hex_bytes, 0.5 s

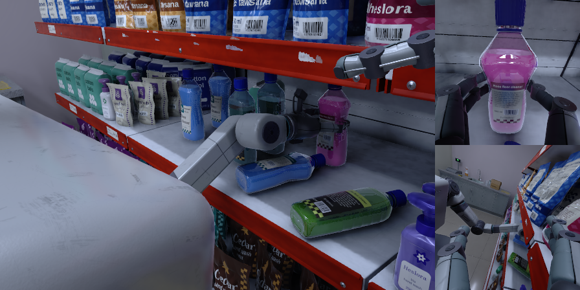R 154 32 338, -63 16 76, 68 -37 64, 126, tips 0 -75 146, 12 74 147, -12 74 147. L 260 307 867, 81 14 58, 58 0 -81, 60, tips 0 38 146, 12 -40 147, -12 -36 147. Camera 422, -2 38 92, 100 6 0

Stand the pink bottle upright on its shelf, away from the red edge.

8008007FF7FF80080000080080080080080080080080080080F80B7E180080C801A55800800800800800800800800800
